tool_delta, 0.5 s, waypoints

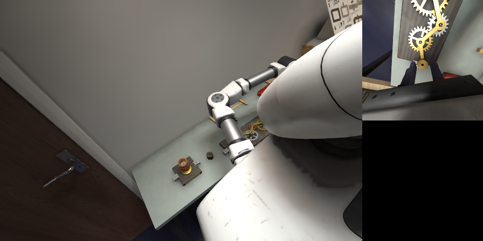R 366 678 697, 1 100 -1, -87 1 50, 33. Base. Camera 746, -18 68 71, 97 26 0

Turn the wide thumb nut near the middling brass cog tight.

R500500500500500373500
